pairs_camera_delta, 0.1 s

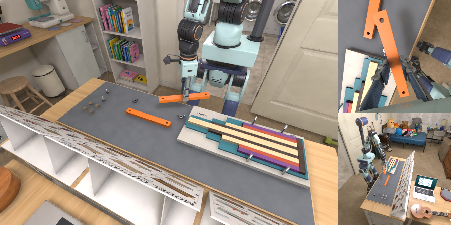R 72 -83 765, 0 71 71, -14 -70 70, 29. Base. Camera 610, -1 -71 -71

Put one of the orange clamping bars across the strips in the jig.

position x=+44 y=+22 z=-23 rotation rx=-0.3 ry=-7.1 rz=-7.7 grip=-29 | base forward=+0 left=+0 turn_left=+0.0
